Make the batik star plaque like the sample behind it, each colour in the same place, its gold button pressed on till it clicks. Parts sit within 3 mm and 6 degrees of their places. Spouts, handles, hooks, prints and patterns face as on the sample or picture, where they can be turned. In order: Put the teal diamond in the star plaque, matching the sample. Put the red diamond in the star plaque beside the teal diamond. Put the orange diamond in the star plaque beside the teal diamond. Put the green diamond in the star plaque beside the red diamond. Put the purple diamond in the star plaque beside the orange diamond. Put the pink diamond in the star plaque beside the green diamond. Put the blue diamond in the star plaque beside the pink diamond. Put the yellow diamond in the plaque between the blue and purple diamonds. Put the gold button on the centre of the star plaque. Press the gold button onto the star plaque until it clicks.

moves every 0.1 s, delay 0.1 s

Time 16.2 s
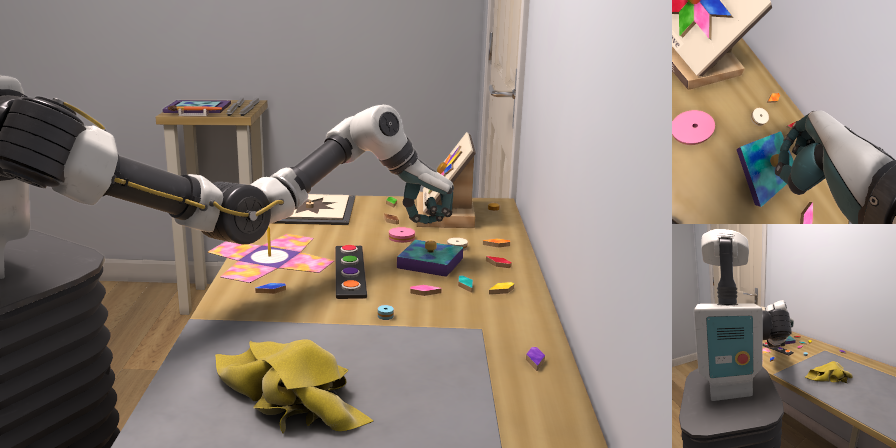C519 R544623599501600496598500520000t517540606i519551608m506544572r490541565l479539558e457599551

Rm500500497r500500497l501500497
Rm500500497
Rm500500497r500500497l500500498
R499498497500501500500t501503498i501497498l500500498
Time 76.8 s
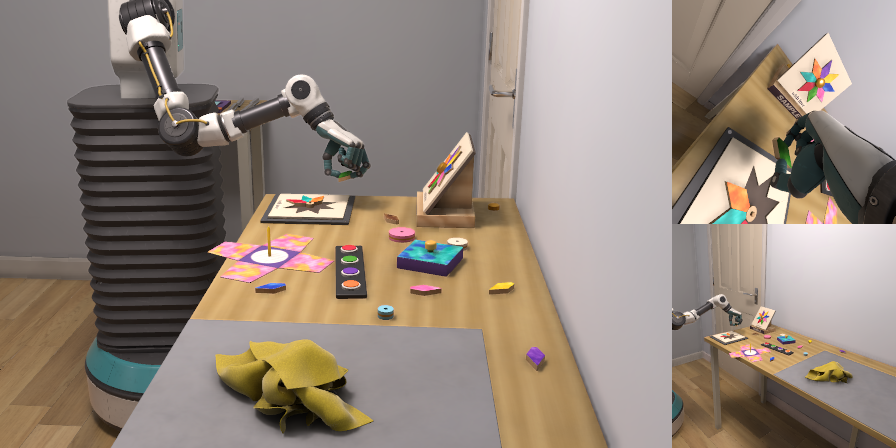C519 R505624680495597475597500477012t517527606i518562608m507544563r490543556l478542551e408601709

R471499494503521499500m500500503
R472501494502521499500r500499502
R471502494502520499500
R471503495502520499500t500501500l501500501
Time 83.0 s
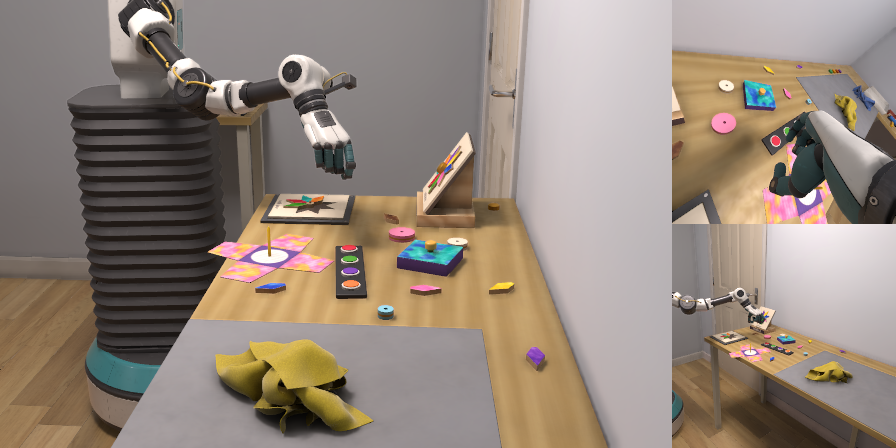C519 R501608628506600503546500411022t517521607i517573608m507543574r490540566l479539559e424576697

hold
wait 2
B499498501
B498496502
B498493503
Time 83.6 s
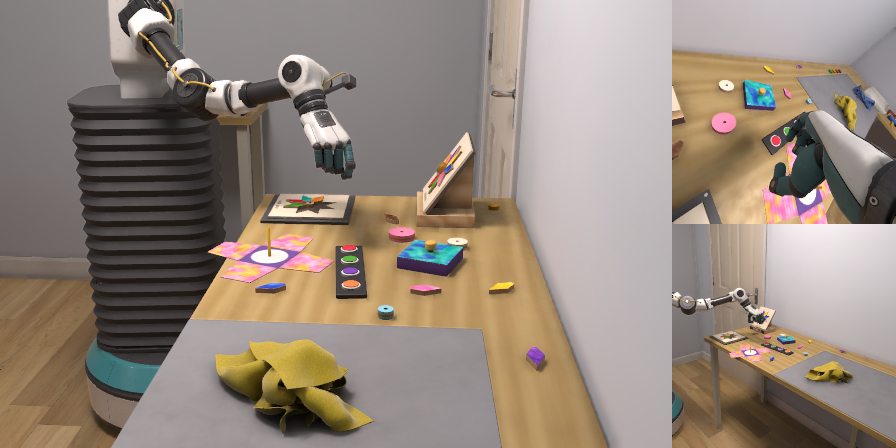C519 R501607628505600503547500412022t517521607i517573608m507543574r490540566l479539559e423576696

B497491503
B496489504
B495487505
R498497502 B494485506
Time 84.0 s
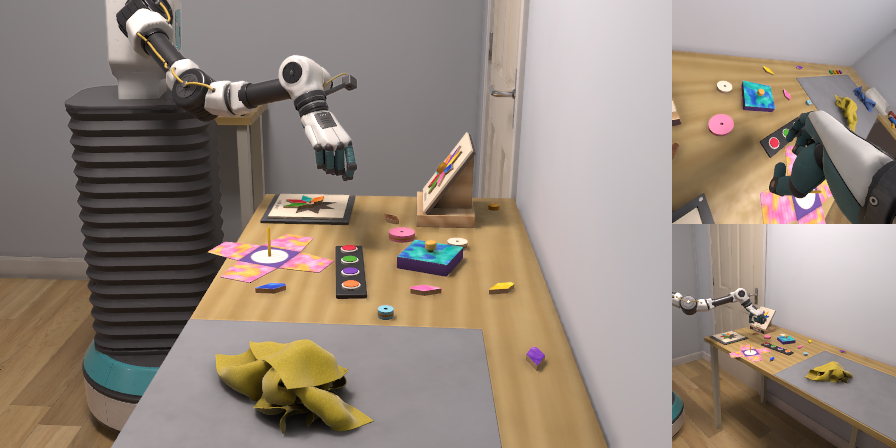C519 R502608625505600503547500412022t517521607i517573608m507543574r490540566l479539559e423576693

B494483507
B493480508
B492478509
B491477510
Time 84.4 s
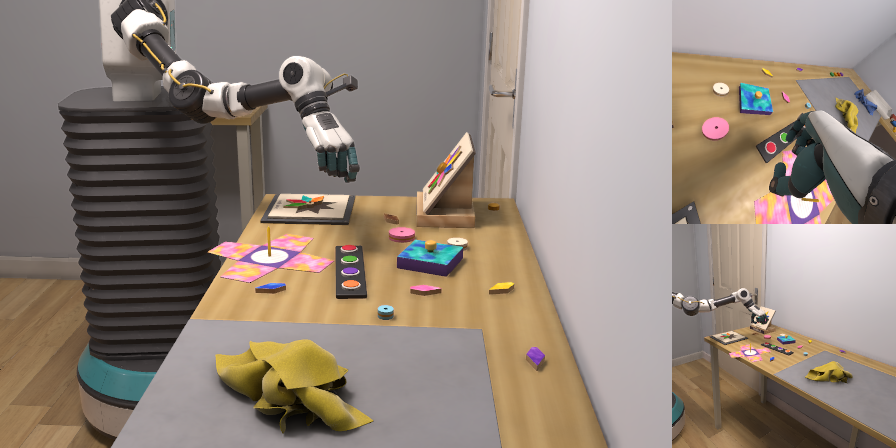C519 R503607621505600503549500413022t517521607i517573608m507543574r490540566l479539559e423576687

B491475510
B490473511
B490471512
B489469513
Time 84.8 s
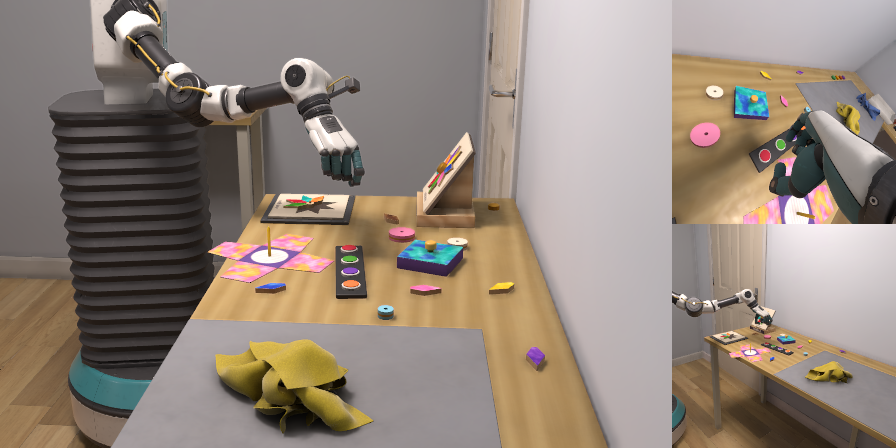C519 R505607613505600503552500415022t517521607i517573608m507543574r490540566l479539559e423576675

B488468512
B487466513
B487464515
B487463516
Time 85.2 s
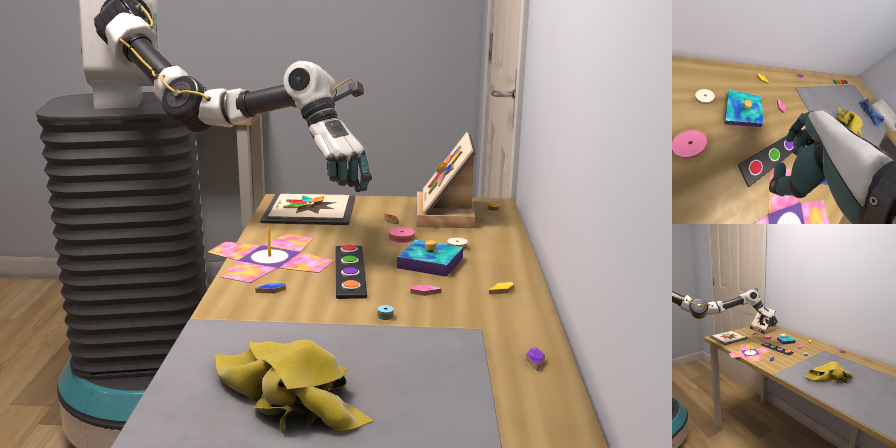C519 R507607604505600504555500417022t517521607i517573608m507543574r490540566l479539559e423576663

B487462515
B486460516
B485459516
B485458517
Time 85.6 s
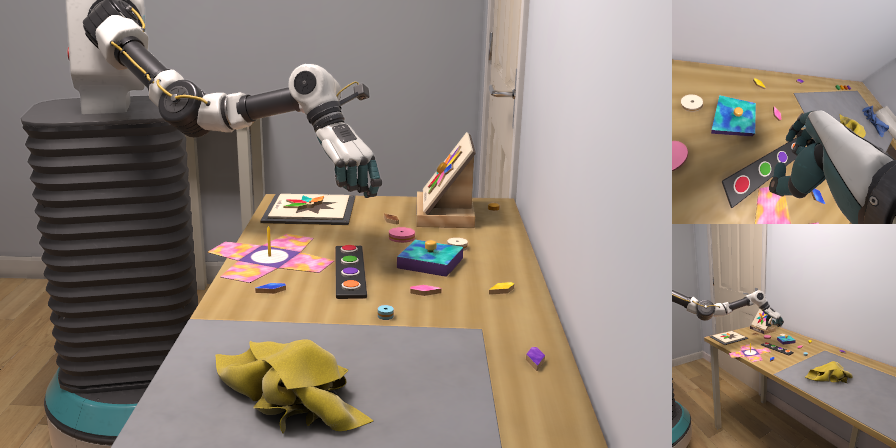C519 R511607595505600504559500419022t517521607i517573608m507543574r490540566l479539559e424576652

B485457517
B484456518
B484456518
B484455518
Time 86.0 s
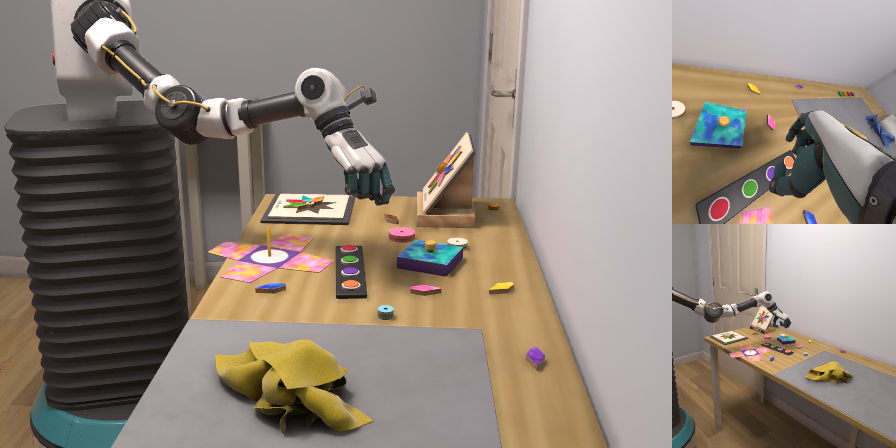C519 R516608583505600504563500423022t517521607i517573608m507543574r490540566l479539559e426576633

B484454518
B484454519
B483453519
B483453519
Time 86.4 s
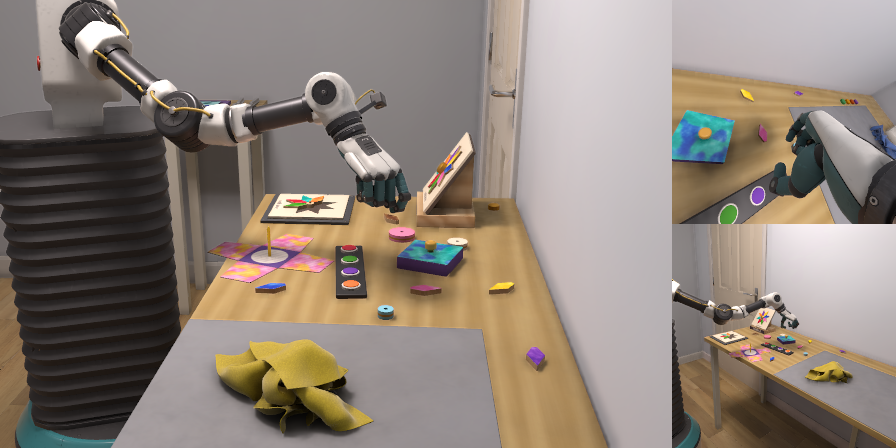C519 R521607573505600504567500426022t517521607i517573608m507543574r490540566l479539559e429576620

B483452519
B483453519
B483453519
B484454519
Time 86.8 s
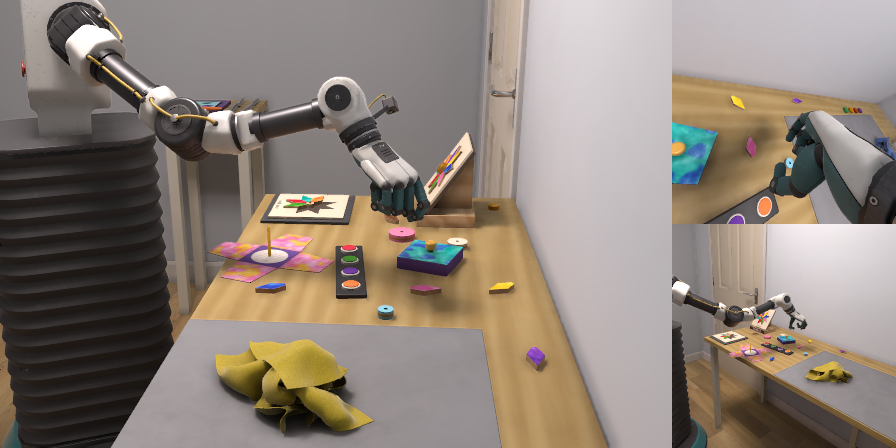C519 R527608561504600505571500430022t517521607i517573608m507543574r490540566l479539559e432576603

B484453519
B484453519
B484454518
B484456518
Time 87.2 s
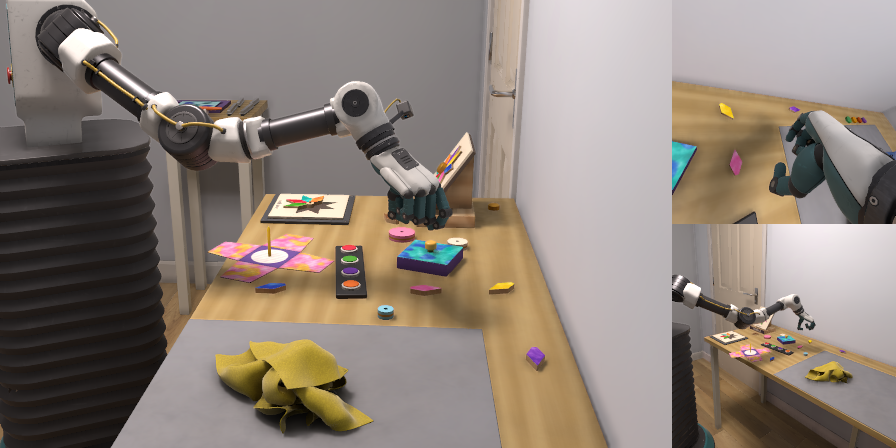C519 R535608549504600505575500434022t517521607i517573608m507543574r490540566l479539559e438576583

B484455518
B484457518
B484457517
B485459517
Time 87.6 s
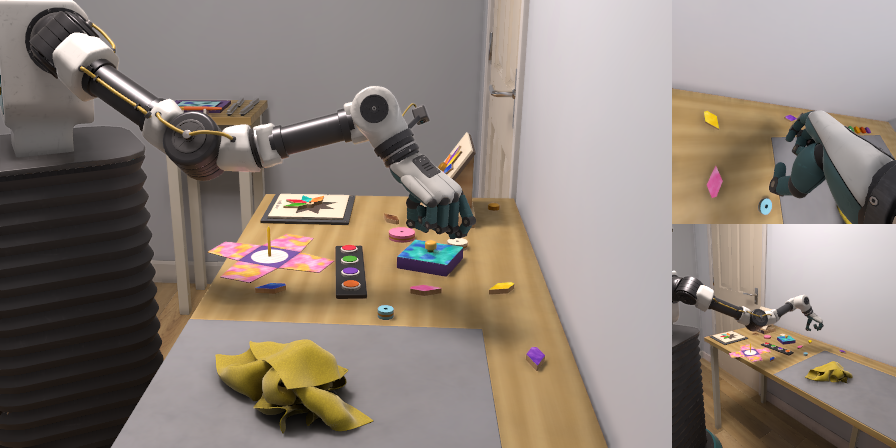C519 R542608539504600505579500438022t517521607i517573608m507543574r490540566l479539559e444576568

B486460516
B486460516
B486462515
B487463515
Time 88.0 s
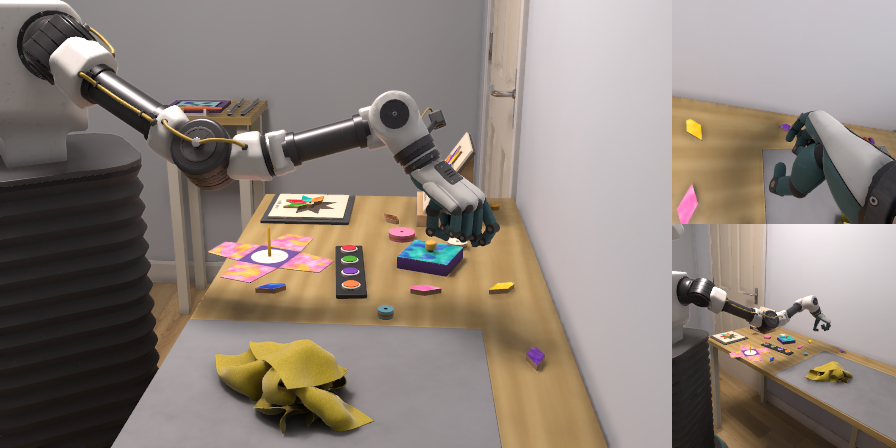C519 R548607531504600505581500442022t517521607i517573608m507543574r490540566l479539559e448576557

B487464515
B488467514
B488468513
B490470512
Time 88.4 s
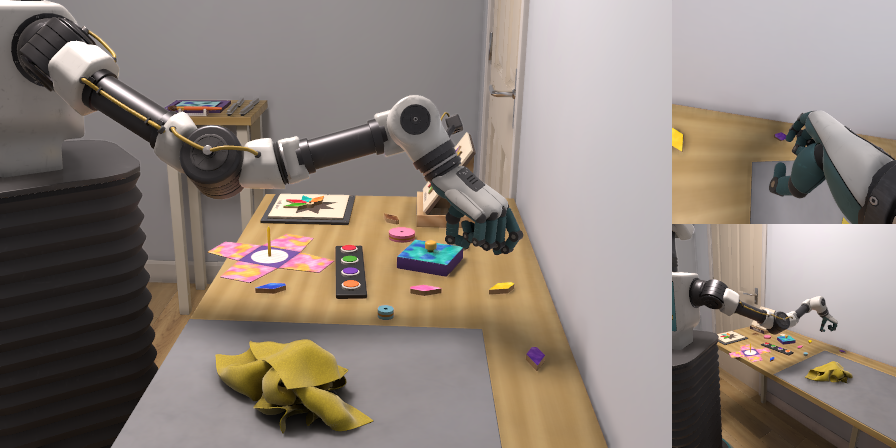C519 R555608523503600506584500445022t517521607i517573608m507543574r490540566l479539559e453576546

B490471511
B490473511
B491475510
B492477509
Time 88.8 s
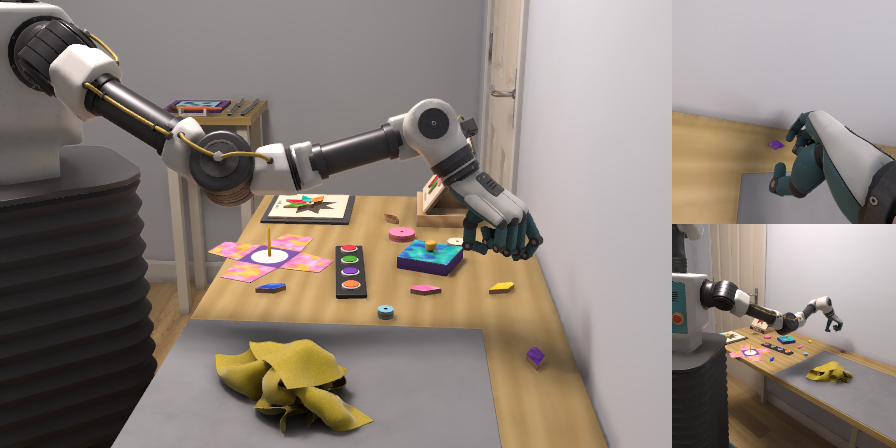C519 R560608517503600506585500448022t517521607i517573608m507543574r490540566l479539559e458576536

B492479508
B493482508
B494484507
B495485506
